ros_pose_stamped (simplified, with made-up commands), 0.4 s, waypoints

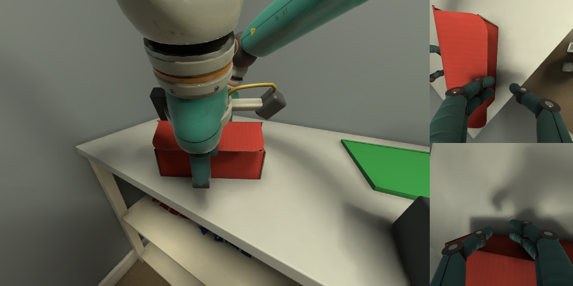R 654 10 886, 28 32 -91, -3 -94 -34, 27, tips 0 -22 146, 12 21 147, -12 21 147. L 397 15 928, 47 -1 -88, -88 2 -47, 25, tips 0 22 146, 12 -19 146, -12 -20 147. Base. Head 0 28. Camera 199 0 1065, 88 0 -47, 0 -100 0
right_pose: {position: {x: 0.6537, y: 0.0103, z: 0.8858}, orientation: {x: -0.975, y: 0.037, z: -0.135, w: 0.170}}
right_gripper: {position: 0.0268}
right_thumb: {thumb_x: 0.0000, thumb_y: -0.0225, thumb_z: 0.1456}
right_index: {index_x: 0.0115, index_y: 0.0214, index_z: 0.1467}
right_middle: {middle_x: -0.0115, middle_y: 0.0214, middle_z: 0.1473}
left_pose: {position: {x: 0.3967, y: 0.0145, z: 0.9283}, orientation: {x: -0.677, y: 0.695, z: -0.172, w: 0.169}}
left_gripper: {position: 0.0247}
left_thumb: {thumb_x: 0.0000, thumb_y: 0.0225, thumb_z: 0.1459}
left_index: {index_x: 0.0115, index_y: -0.0192, index_z: 0.1465}
left_middle: {middle_x: -0.0115, middle_y: -0.0196, middle_z: 0.1465}
base: {forward: 0.0000, left: 0.0000, turn_left: 0.000}
head: {pan: -0.001, tilt: 0.490}

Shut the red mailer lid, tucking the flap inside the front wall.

right_pose: {position: {x: 0.6524, y: 0.0118, z: 0.8846}, orientation: {x: -0.975, y: 0.043, z: -0.135, w: 0.170}}
right_gripper: {position: 0.0262}
right_thumb: {thumb_x: 0.0000, thumb_y: -0.0230, thumb_z: 0.1454}
right_middle: {middle_x: -0.0115, middle_y: 0.0205, middle_z: 0.1463}
left_pose: {position: {x: 0.4220, y: 0.0130, z: 0.9383}, orientation: {x: -0.677, y: 0.695, z: -0.174, w: 0.170}}
left_gripper: {position: 0.0335}
left_thumb: {thumb_x: 0.0000, thumb_y: 0.0230, thumb_z: 0.1458}
left_index: {index_x: 0.0115, index_y: -0.0285, index_z: 0.1486}
left_middle: {middle_x: -0.0115, middle_y: -0.0280, middle_z: 0.1479}
head: {pan: -0.002, tilt: 0.490}
